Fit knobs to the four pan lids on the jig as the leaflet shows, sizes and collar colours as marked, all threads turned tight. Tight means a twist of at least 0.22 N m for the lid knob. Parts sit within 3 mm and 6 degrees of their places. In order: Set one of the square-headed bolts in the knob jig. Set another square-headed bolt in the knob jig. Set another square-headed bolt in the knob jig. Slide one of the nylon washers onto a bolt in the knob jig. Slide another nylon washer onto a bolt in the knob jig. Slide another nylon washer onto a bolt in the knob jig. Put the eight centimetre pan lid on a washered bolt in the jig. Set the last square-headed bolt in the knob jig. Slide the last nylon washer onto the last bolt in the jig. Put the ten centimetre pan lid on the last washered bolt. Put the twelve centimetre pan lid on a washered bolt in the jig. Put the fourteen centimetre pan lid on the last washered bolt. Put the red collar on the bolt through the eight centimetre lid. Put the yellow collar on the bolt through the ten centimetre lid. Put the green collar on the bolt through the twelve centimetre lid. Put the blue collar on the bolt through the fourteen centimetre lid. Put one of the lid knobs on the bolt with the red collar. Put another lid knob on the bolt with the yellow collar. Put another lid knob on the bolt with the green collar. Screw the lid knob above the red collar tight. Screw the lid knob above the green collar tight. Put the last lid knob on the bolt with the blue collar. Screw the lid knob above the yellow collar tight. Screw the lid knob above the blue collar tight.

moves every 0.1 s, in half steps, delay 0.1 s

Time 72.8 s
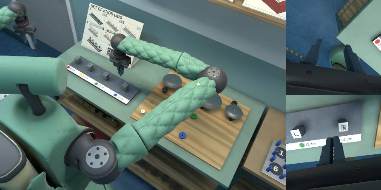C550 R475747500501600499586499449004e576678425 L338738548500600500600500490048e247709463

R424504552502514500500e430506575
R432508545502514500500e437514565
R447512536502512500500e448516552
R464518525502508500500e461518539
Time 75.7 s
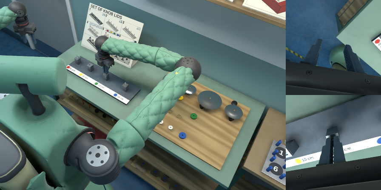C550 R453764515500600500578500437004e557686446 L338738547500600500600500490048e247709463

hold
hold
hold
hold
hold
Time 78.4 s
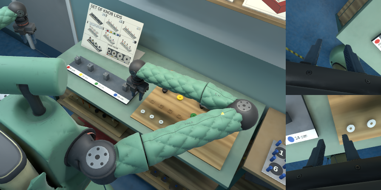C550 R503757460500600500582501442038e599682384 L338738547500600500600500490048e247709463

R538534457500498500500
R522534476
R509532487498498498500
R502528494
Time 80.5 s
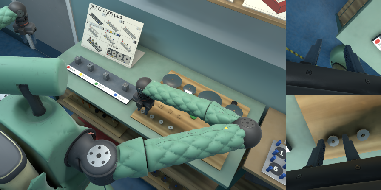C550 R510776452500600500582500443038e604695372 L338738547500600500600500490048e247709463

R500498498e497492510
Re500494506
hold
hold
hold
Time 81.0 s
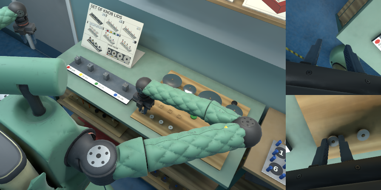C550 R510776453500600500582500443023e603694373 L338738548500600500600500490048e247709463

hold
hold
R500486498
R500472498
R500460498
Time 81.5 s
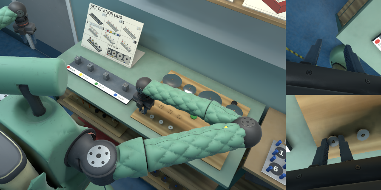C550 R510775453500600500582500443023e603693372 L338738548500600500600500490048e247709463

R496452500
R489438509
R478426518e489458531
R461424535e479452561
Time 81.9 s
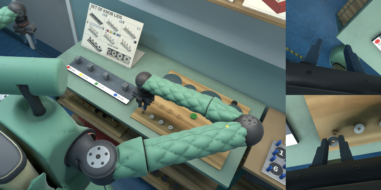C550 R509765454500600500583500443023e603689373 L338738547500600500600500490048e247709463

R444432548e469460586
R431446561e462468603
R425462564e453476611
R422474568e449480610
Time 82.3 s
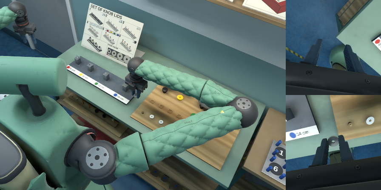C550 R498751464500600500582500443023e597679388 L338738548500600500600500490048e247709463

R420484570
R420492568
R420496570
R418498572e430498603
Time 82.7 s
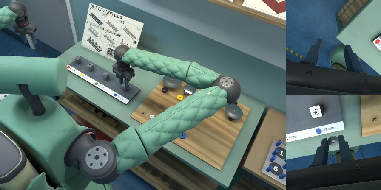C550 R481748479500600499582499443023e585676411 L338738548500600500600500490048e247709463

R418498572
R420498570
R418498572
R420496570e421508582
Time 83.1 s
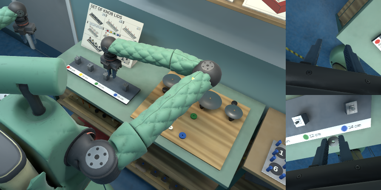C550 R463748495500600499582499443023e570675431 L338738548500600500600500490048e247709463

R420496570e418504578
R418496572e414508575
R420498570e414512569
R420498570e408512567
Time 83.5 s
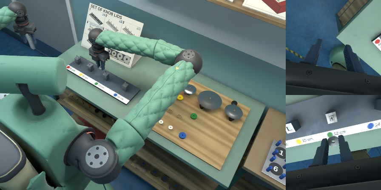C550 R445748510500600499582500443023e553676447 L338738548500600500600500490048e247709463

R420498572
R420498570
R420498570
R420500570e396514552
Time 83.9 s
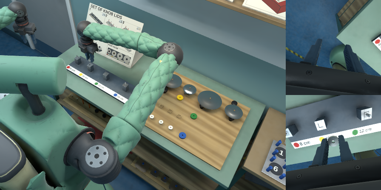C550 R428748526500600499582499443023e534678460 L338738548500600500600500490048e247709464

R422502570
R429504565
R437508557
R455512541
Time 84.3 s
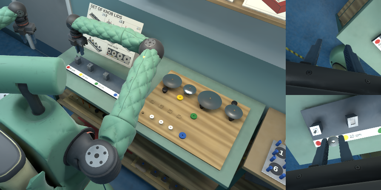C550 R411749541500600499582499443023e514681469 L338738548500600500600500490048e247709464

R470518526e442520519
R485520513
R498520504
R502518498
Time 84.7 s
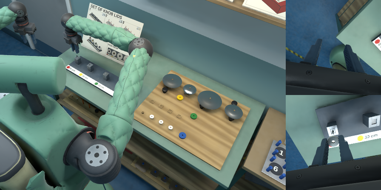C550 R403753548500600499582500443023e504683472 L338738548500600500600500490048e247709464

R500512496
R500508496
R500506496
R500504498
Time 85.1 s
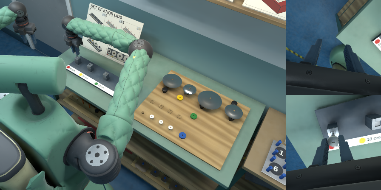C550 R403757548500600500583500444023e504686473 L338738548500600500600500490048e247709464

hold
hold
R502498496
hold
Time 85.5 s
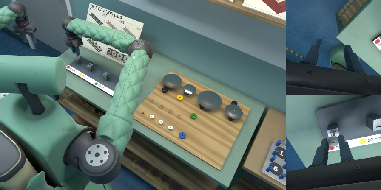C550 R403758548500600500583500443023e504686473 L338738548500600500600500490048e247709464

hold
R500502498
R500508496
R500512496
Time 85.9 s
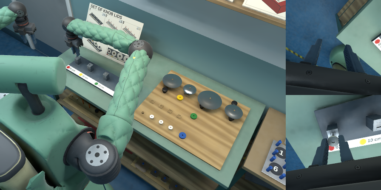C550 R403759548500600500582500443023e504687473 L338738548500600500600500490048e247709464

R500510498
R500508498
R500508496
R500512496
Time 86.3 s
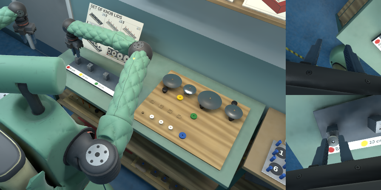C550 R403762548500600500583500443023e504688473 L338738548500600500600500490048e247709464

R500514498
R500514498
R500510496
R500504496
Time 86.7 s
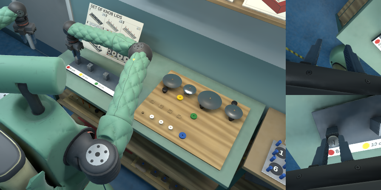C550 R403765548500600500583500443023e504691473 L338738548500600500600500490048e247709464

hold
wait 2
R500496498500500500510
R500496498500500500509
hold
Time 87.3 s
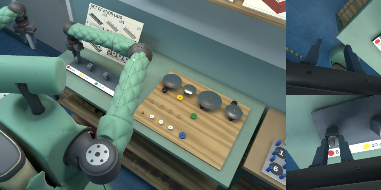C550 R403766548500600500583500443027e504691473 L338738548500600500600500490048e247709464

hold
hold
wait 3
R500488496e486498503
R500478496
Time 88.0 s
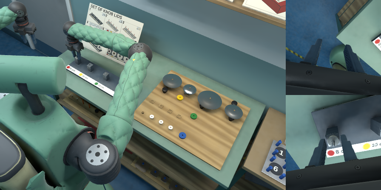C550 R403766548500600500583500443032e504691473 L338738548500600500600500490048e247709464

R500466498
R504462494
R520462482
R539468465
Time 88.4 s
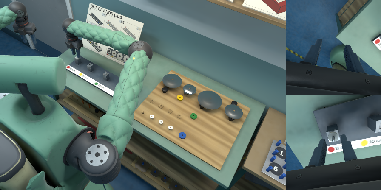C550 R403760548500600500582500443032e504688473 L338738548500600500600500490048e247709464

R558476448e558484481
R574482434e576486472
R582488426500500500500e583486467
R582492424
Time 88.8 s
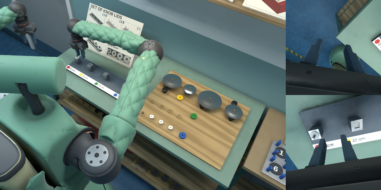C550 R415755538500600500582500443032e519683467 L338738548500600500600500490048e247709464

R582496424
R584498422498500500506
R584498424e580498452
R584498424e578494448
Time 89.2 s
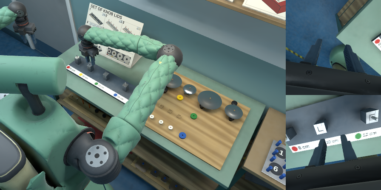C550 R432754523500600501583501444032e539681457 L338738547500600500600500490048e247709463

R582498424e575496446
R584498422
R584498422
R582498424
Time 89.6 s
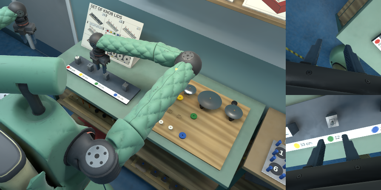C550 R450755507500600500583500443038e558678444 L338738547500600500600500490048e247709463

R582498426e570500429
R582496426e566496425
R584496424e567496417
R582498424
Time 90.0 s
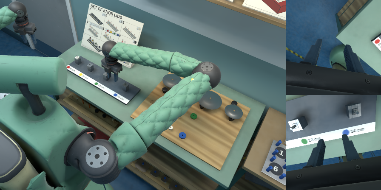C550 R468754492500600500583500444038e575678427 L338738548500600500600500490048e247709463

R584498422
R582498426
R582498426e554504402
R582498424e548502398
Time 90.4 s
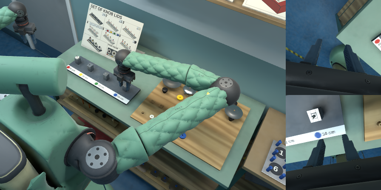C550 R486754476500600500583500444038e589679406 L338738547500600500600500490048e247709463

R582500424e547506391
R584502424
R582506426
R580512426
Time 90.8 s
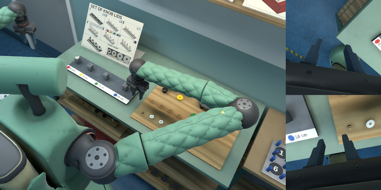C550 R504755460500600500583501444038e600680381 L338738547500600500600500490048e247709463

R574520432e522522395
R563526445e517520411
R543532461e508520444
R526538476
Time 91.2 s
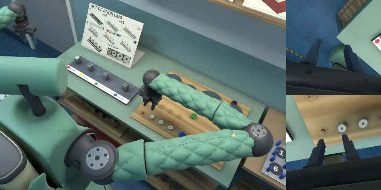C550 R519759447499600500583500444038e605684357 L338738547500600500600500490048e247709463

R511534489
R502528494
R500520496
R500514498
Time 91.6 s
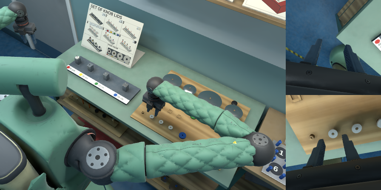C550 R522767444500600500583500444038e606689353 L338738548500600500600500490048e247709463

R500510498
R500506498
R500502498
hold
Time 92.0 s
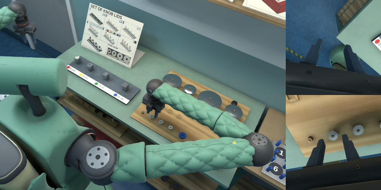C550 R522770444500600500583500444038e606690353 L338738547500600500600500490048e247709463

hold
R500506498
R500514498
R500522498
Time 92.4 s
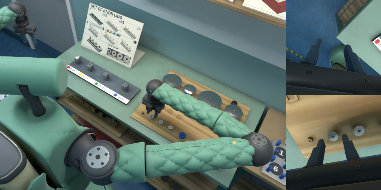C550 R522771444500600500583500444038e606691353 L338738547500600500600500490048e247709463

R500524498
R500520498
R500512498
hold
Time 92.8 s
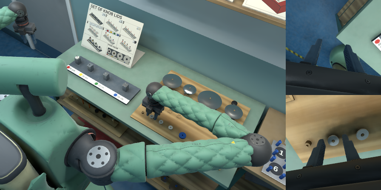C550 R522776444500600500583500444038e606693354 L338738548500600500600500490048e247709463

hold
R500498498502500500462
hold
hold
hold
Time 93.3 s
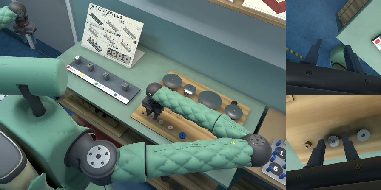C550 R522776444500600500583500444027e606694354 L338738548500600500600500490048e247709463

hold
hold
R502486496
R500472496e498482504
R500460498
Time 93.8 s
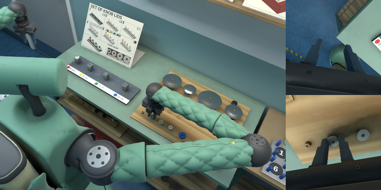C550 R522775444500600500583500444023e606694354 L338738548500600500600500490048e247709463

R498450502
R491434509
R482424521
R467420539e487452563
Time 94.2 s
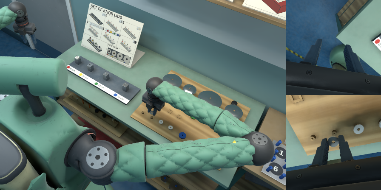C550 R522765445500600500583500444023e606688354 L338738547500600500600500490048e247709463

R453426558
R442444574
R435464579
R433480583500500500500e462480625
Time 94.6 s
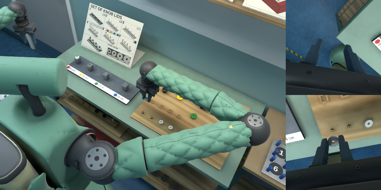C550 R512750457500600500582500443023e602679370 L338738548500600500600500490048e247709463

R433492585e456482623
R429496587
R431500583
R438504577
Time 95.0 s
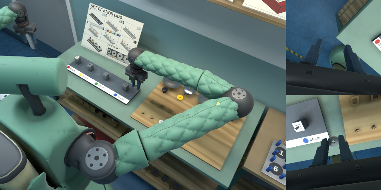C550 R498748476500600499582499443023e593675396 L338738548500600500600500490048e247709463

R446510568e453508589
R458516551e460508569
R471520534
R487524515
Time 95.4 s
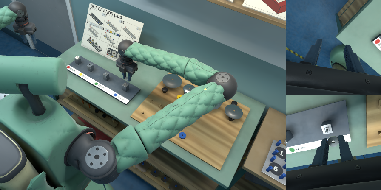C550 R485750491500600499582499443023e584675414 L338738548500600500600500490048e247709463

R498522502
R500518498
R500512498
R500510498
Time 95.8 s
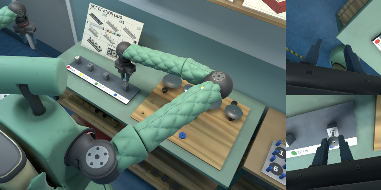C550 R484755493500600500582500443023e582679417 L338738547500600500600500490048e247709463

R500506498
R500504496
R500502496
hold
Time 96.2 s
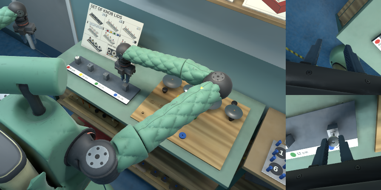C550 R483758493500600500582500443023e582680417 L338738548500600500600500490048e247709463

hold
R500504498
R500510498
R500512498
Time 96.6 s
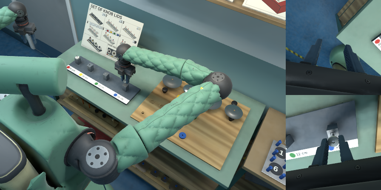C550 R483759493500600500582500443023e582680417 L338738547500600500600500490048e247709463

R500510498
R500510498
R500510496
R500512496
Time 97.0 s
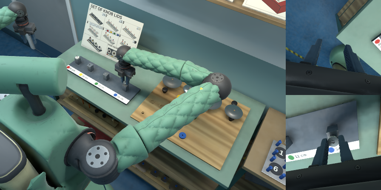C550 R483762493500600500582500443023e582682418 L338738548500600500600500490048e247709463

R500514496
R500514498
R502512498e495508510
R502506498e495502508
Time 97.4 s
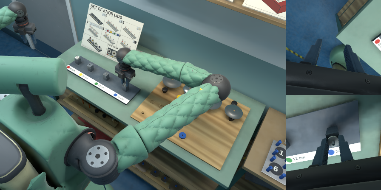C550 R483765493500600500582500443023e582684418 L338738548500600500600500490048e247709463

hold
hold
hold
R500498498500500500510
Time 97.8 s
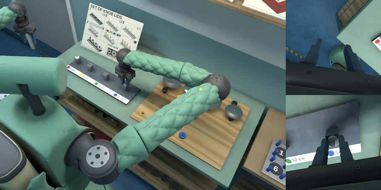C550 R484766493500600500582500443023e582684419 L338738548500600500600500490048e247709463

R500498498500500500509
hold
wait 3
R500488496
R500478496
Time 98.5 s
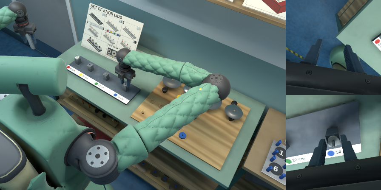C550 R484766493500600500582500443032e582684419 L338738548500600500600500490048e247709463

R500466498
R502462494
R516462479
R533468459
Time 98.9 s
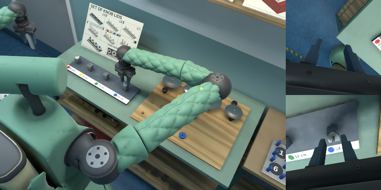C550 R484760493500600500582500443032e582681418 L338738548500600500600500490048e247709463

R553476438e539488433
R566484423500500500506e545494417
R571490417e548498406
R573492416
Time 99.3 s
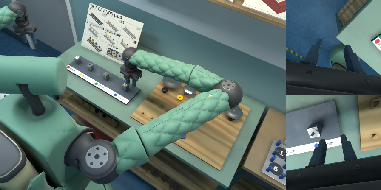C550 R494755481500600500582500443032e591678403 L338738547500600500600500490048e247709463

R573494416
R573498416
R575500412e536512380
R575502412e528510380
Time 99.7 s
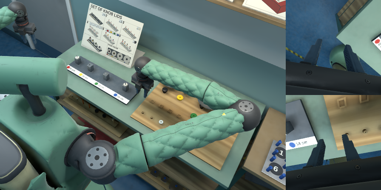C550 R510755464500600500583500444038e601680378 L338738547500600500600500490048e247709463

R575506412e522518377
R573512416e518522375
R566518425e509526392
R557526434e503524408
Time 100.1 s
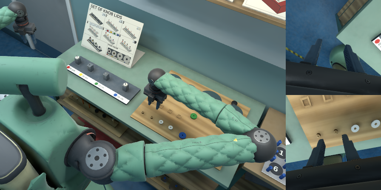C550 R525756446500600500583500444038e606683350 L338738547500600500600500490048e247709463

R538532455e503524438
R522536474e503524468
R509534487e503518492
R504530494
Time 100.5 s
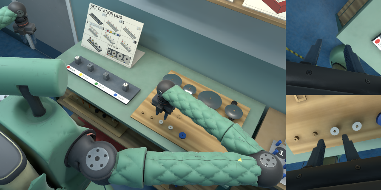C550 R534763436500600500583500444038e606689334 L338738547500600500600500490048e247709463

R500522498
R500516498
R500510496
R500506496
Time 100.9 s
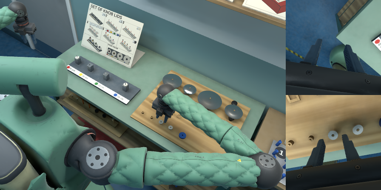C550 R535769436500600500583500444038e607691334 L338738548500600500600500490048e247709464

hold
hold
hold
R500506500
R500514502
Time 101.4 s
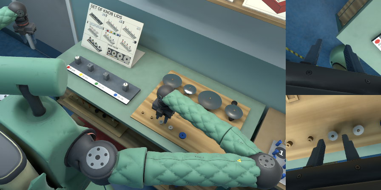C550 R535770435500600500583500444038e607692335 L338738548500600500600500490048e247709463

R500522500
R500526498
R500522496
R502510498
